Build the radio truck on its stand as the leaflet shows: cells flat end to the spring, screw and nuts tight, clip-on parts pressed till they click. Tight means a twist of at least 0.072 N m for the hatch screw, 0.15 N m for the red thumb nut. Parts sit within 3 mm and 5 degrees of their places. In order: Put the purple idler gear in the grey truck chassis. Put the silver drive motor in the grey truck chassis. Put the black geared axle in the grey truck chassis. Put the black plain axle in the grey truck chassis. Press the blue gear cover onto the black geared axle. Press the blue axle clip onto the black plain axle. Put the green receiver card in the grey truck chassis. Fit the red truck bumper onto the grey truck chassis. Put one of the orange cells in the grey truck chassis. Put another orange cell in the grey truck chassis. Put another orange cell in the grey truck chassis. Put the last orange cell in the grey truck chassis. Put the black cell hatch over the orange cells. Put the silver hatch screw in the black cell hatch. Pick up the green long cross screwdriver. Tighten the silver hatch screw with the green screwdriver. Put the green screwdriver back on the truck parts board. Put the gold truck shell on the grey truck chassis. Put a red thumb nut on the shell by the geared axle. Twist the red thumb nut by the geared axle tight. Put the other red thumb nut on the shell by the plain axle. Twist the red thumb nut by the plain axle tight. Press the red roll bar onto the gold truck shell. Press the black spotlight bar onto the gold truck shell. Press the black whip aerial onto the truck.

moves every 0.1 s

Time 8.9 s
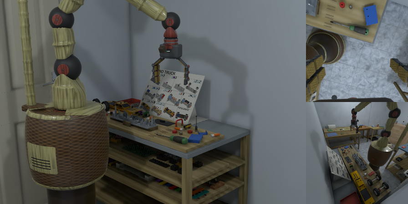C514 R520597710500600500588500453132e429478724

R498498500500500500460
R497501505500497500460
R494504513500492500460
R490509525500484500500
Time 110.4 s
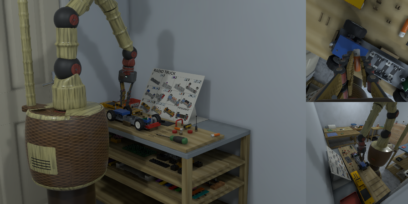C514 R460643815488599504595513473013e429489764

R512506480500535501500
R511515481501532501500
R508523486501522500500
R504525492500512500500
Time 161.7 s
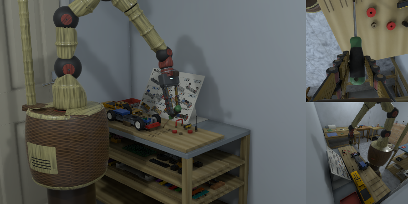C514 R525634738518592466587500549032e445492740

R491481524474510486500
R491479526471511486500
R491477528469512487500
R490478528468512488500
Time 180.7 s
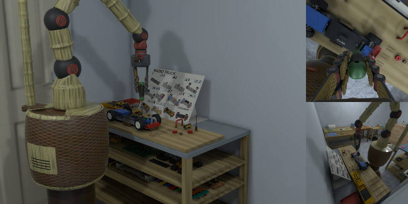C514 R484618786501600499595499469031e419479742

R499501499501563500500
R499501499501563500500
R499501499501563500500
R499501499501563500500
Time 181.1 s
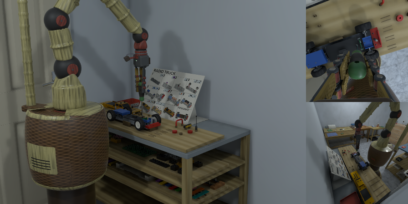C514 R485618786500600499536499407031e419479742

R499501499501564500500
R499501499501564500500
R498501499501563499500
R498501499501563499500
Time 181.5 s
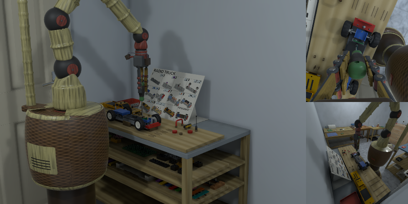C514 R485618785500600499449499414031e420479742

R498501499501563499500
R499501499501563500500
R499500499501559500500
R499498499501536500500
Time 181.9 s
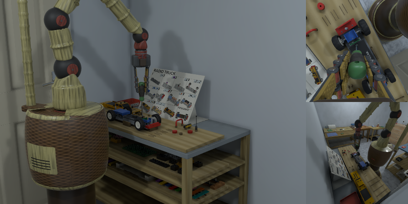C514 R484618785500600499401500483031e420479742

R499495499501506500500
R499494499501474500500
R499496499501452500500
R499498499500441500500
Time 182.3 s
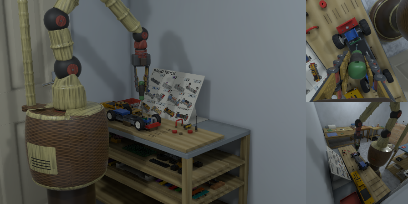C514 R484617785500600500408500460031e418479741

R500499500500438500500
R500498500500438500500
R499499499500439500500
R499498499500439500500
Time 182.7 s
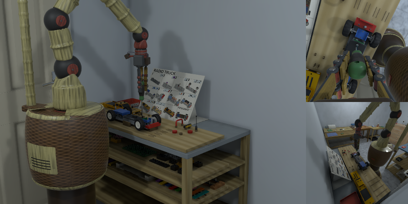C514 R484617786500600500473500404031e419479742

R499498499500438500500
R500498500500438500500
R499499500500438500500
R499499499499438500500
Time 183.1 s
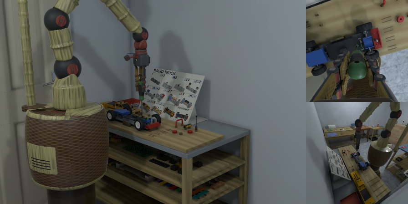C514 R484617786500600500557500418031e419479742

R499498499499438500500
R499498499500439500500
R499498499500439500500
R499499499500438500500
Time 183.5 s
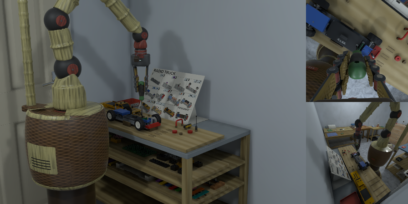C514 R484617786500600500600500491031e419479742

R499498500500438500500
R499498500500438501500
R499498499500438500500
R499499499500439500500
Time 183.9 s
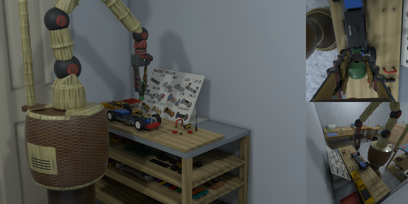C514 R484617786500600500577500564031e419479742

R499498499500439500500
R499498499500438500500
R500499499500442500500
R499502499500463500500
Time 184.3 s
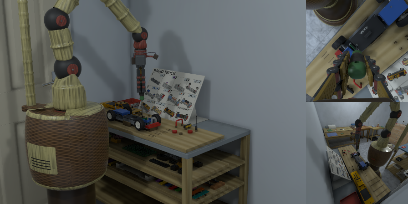C514 R484617786500600500500500600031e419479742

R499503499500485500500
R499502499
Re501506501
hold
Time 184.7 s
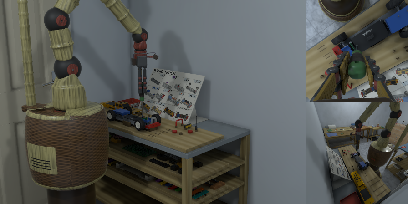C514 R484618786500600500477500597031e419479742

hold
R499501499500525500500
R499501499501550500500
R499501499501562500500
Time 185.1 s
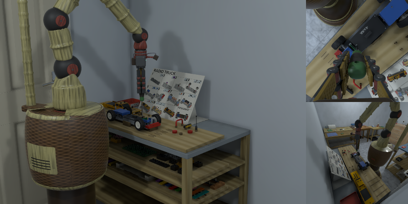C514 R484618786500600500510500599031e419480742

R499501499500563500500
R499501500500564500500
R499501499500564500500
R499501499501564500500
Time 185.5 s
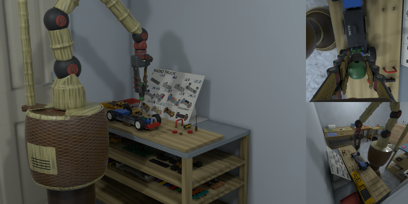C514 R484618786501600499584500555031e419480742

R499501498501563500500
R499501499501563500500
R499501499501564500500
R499501499501564500500
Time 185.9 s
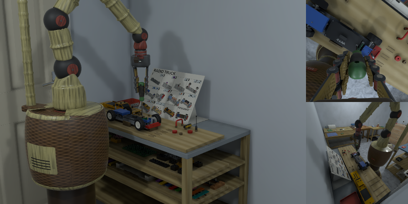C514 R484618786501600500598499480031e419480742

R499501499501564500500
R499501499501563500500
R499501499501563500500
R499501499501564500500
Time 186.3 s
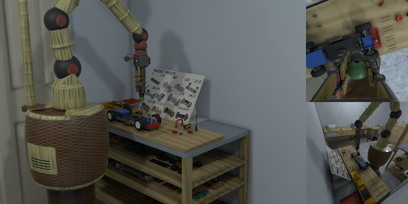C514 R485618786500600499546499411031e419480742

R499501499501564500500
R499501499501563500500
R498501499501563499500
R498501499501564499500
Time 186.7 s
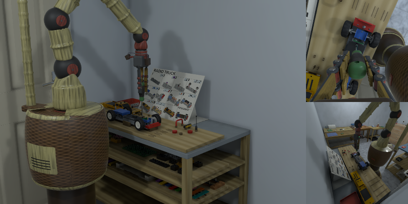C514 R485618785500600499460499409031e420480742

R498501499501564499500
R499501499501564499500
R499500499501559500500
R499498499501535500500
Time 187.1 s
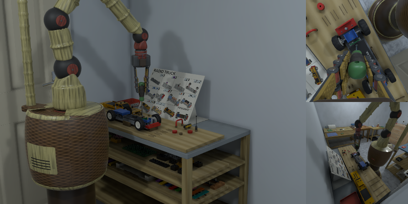C514 R484618785500600499401500483031e420480742

R499495499501506500500
R499495499501474500500
R499496499501452500500
R499498499500441500500
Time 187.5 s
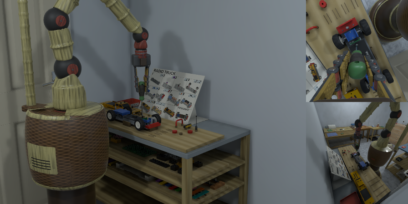C514 R484618785500600500409500459031e419479742

R499498499500439500500
R499498500500438500500
R499498499500438500500
R500498499500438500500
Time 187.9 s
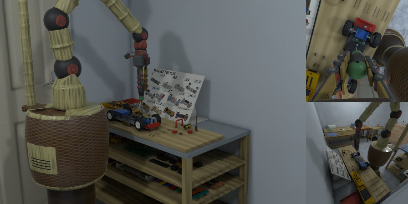C514 R484617785500600500473500404031e418479742

R500499499500439500500
R499499500500439500500
R499499500499438500500
R499498500499438500500
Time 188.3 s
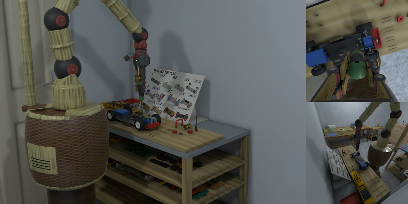C514 R484617786500600500557500418031e419479742

R499498499500438501500
R499498499500439501500
R499499499500439500500
R499499499500438500500
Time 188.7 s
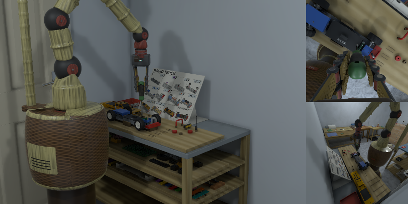C514 R484617786500600500598500480031e419479742

R499498499500438500500
R499498499500438500500
R499498499500438500500
R499499499500438500500
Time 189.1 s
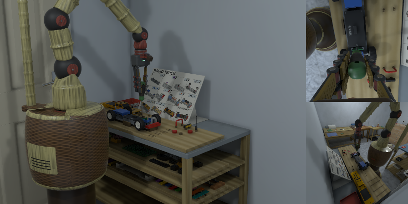C514 R484617785500600500570500572031e419479742

R499498499500439500500
R499498499500439501500
R499498499500442501500
R500502499500462500500
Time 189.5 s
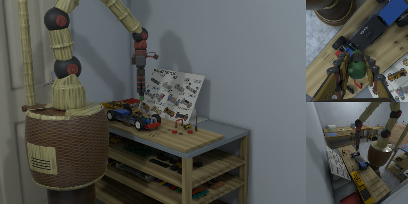C514 R484617785500600500501500600031e419479742

R500504499
R499503499501498500500
hold
hold
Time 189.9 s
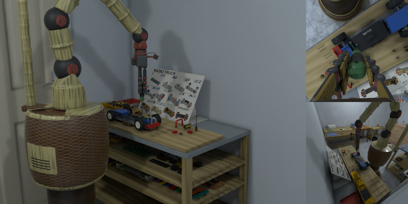C514 R484618785500600500478500597031e419479742

hold
R499502500500525500500
R499501500500550500500
R499501499500562500500
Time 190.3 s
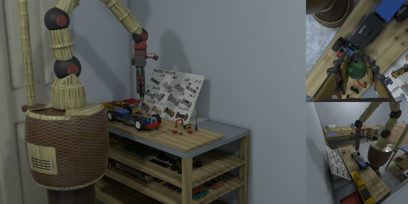C514 R484618786500600500521500598031e419479742

R499500499501563500500
R499501499501564500500
R499501499501564500500
R499500499501563500500
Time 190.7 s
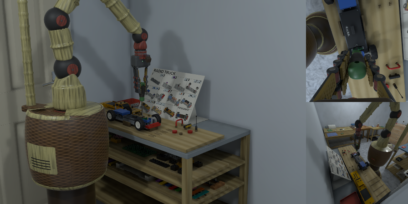C514 R484618786501600500590499545031e419479742

R499500500501563500500
R500500500501563500500
R500501500501563500500
R500500499501564500500
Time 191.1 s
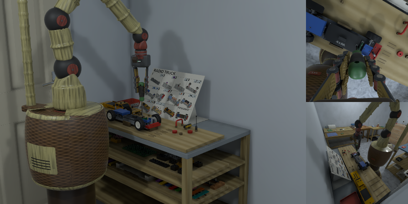C514 R485619786500600499591499459031e420479743

R499500499501564500500
R499500499501563499500
R499500499501563499500
R499501499501564499500
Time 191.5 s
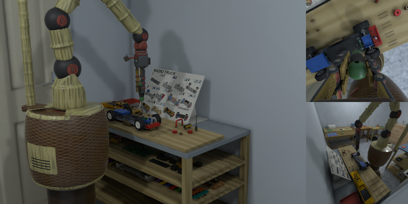C514 R484619786500600499525499403031e420479743

R499501499501564499500
R499501499501563499500
R499500499501563499500
R499501499501563499500
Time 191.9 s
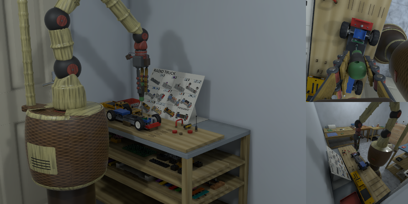C514 R484619785500600499440499420031e420479743

R499501499501564499500
R499501499501564499500
R499500499501559499500
R499497499501535499500
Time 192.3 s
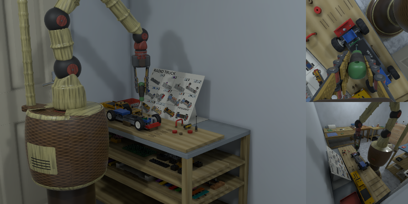C514 R484619785500600500400500491031e420479742

R500495499501506500500
R500494499500474500500
R500496499500452500500
R499498499500441500500
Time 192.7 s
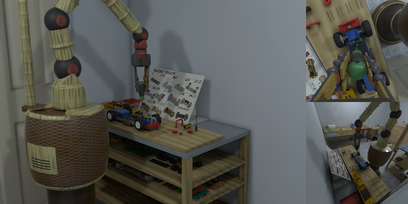C514 R484618785500600500409500460031e419479742

R499499499500439501500
R500498499500438501500
R500498500500438500500
R499498500500438500500
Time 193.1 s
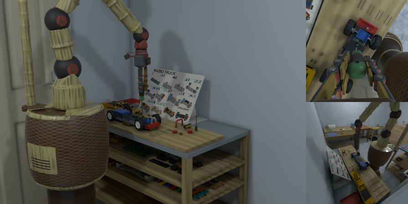C514 R485618786500600500484500401031e419479742

R499498499500438500500
R499498499500439500500
R499498500500439500500
R499499500500438500500
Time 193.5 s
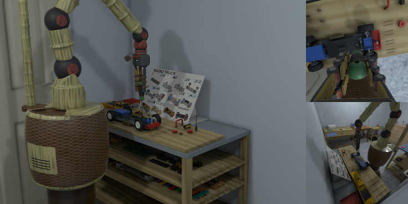C514 R484617786500600500566500424031e419479742

R499499499500438500500
R499498499500438500500
R499498499500438500500
R499498500500439500500
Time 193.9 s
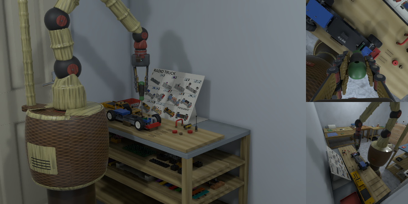C514 R484618786500600500600500503031e419479742

R499499499500439500500
R500498499500438500500
R499498499500438500500
R499498499500438500500
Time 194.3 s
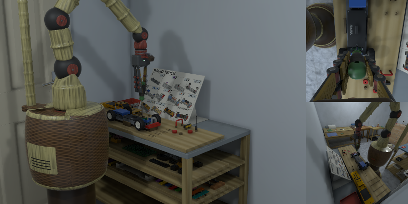C514 R484618786500600500561500579031e419479742

R499499499500438500500
R499498499500439500500
R499499499500443500500
R499501499500463500500
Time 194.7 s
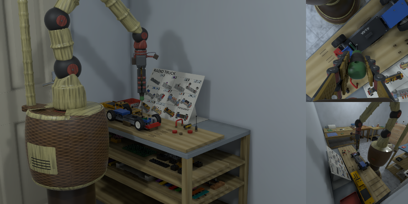C514 R484618785500600500491500600031e419479742

R499504499500485500500
hold
R499501499e501507501
hold
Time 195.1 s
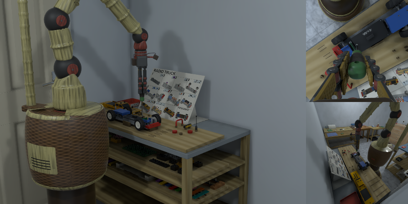C514 R484619786500600500478500597031e419479742

hold
R499501499500525500500
R499501499500550500500
R499501499500562500500
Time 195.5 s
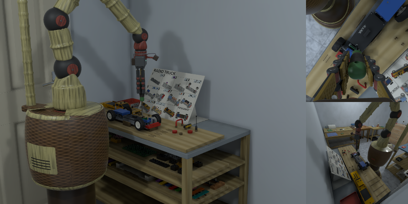C514 R484619786500600500521500598031e419480742

R499501499500563500500
R499501499501563500500
R499501499501563500500
R499501499501564500500
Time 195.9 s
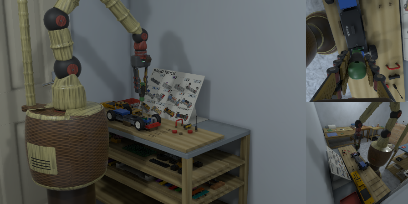C514 R484619785501600500589500545031e419480742

R500501500501564500500
R500501500501563500500
R500501499501563500500
R499501499501564499500
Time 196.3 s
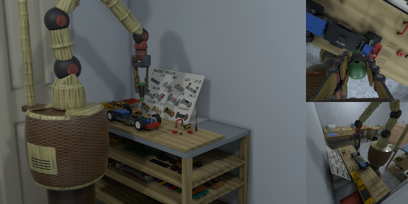C514 R485619786500600499595500469031e420480743

R499501499501564499500
R499501499501563499500
R500501499501563499500
R500501499501564499500
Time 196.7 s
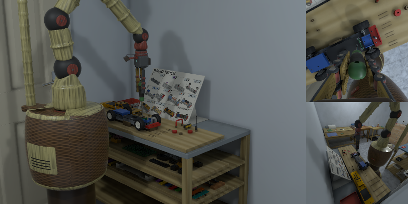C514 R485619786500600499525499403031e420480743

R499501499501564499500
R499501499501564499500
R499501499501563499500
R499501499501563499500
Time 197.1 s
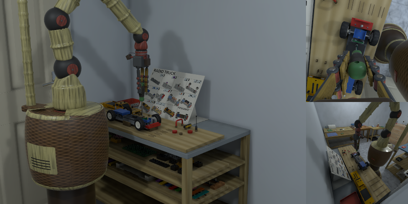C514 R485619786499600499449499414031e420480743

R499501499501564499500
R499501499501564499500
R499500499501559499500
R499498499500535499500
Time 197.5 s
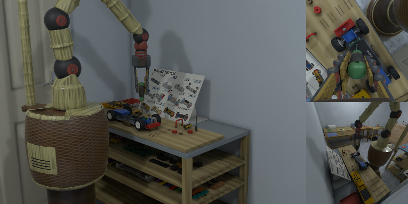C514 R484619785499600500401499483031e420480742

R499495499500506499500
R499495499500474500500
R500496499501452500500
R499498498500441500500
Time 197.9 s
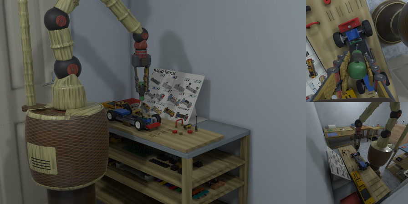C514 R485618785500600500413500450031e419479742

R500498499500439500500
R499499500500438500500
R500499500500438501500
R499499499500439501500
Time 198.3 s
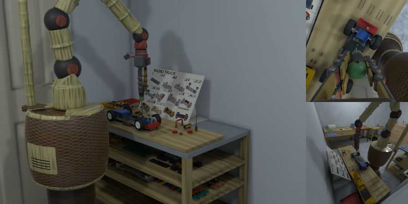C514 R485618786500600500484500401031e419479742

R500498499500439500500
R499498499500438500500
R499498499500438500500
R499498500500438500500
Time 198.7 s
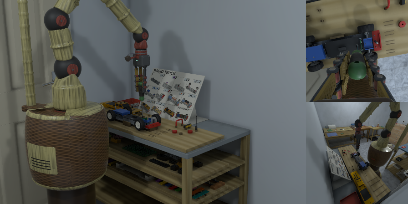C514 R485618786500600500557500418031e419479742

R499499500500438500500
R499499499500439500500
R499499499500439500500
R499498499500438500500
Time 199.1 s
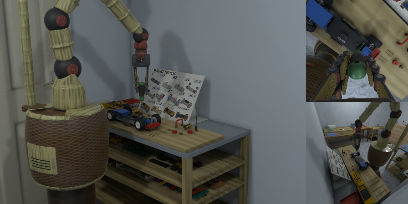C514 R485618786500600500600500491031e419479742

R499498499500438500500
R499498499500438500500
R499498499500438500500
R499498499500438500500
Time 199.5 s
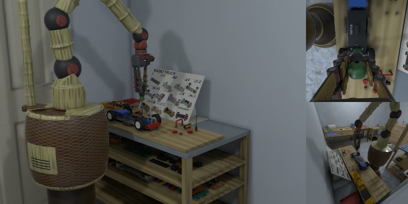C514 R484618786500600500561500579031e419479742

R499498499500439500500
R499498499500439500500
R499499499500442500500
R499502499500462500500
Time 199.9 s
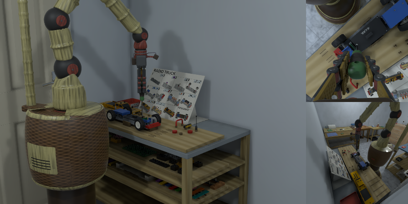C514 R484618785500600500483500599031e419479742

R499504499
Re502506502
R499502499
hold
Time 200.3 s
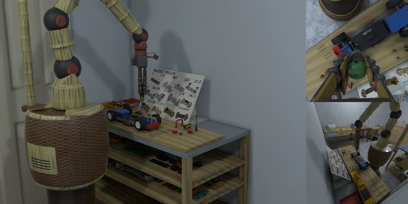C514 R484619786500600500478500598031e419480742

hold
R499502499500525500500
R499502499500550500500
R499501499501562500500
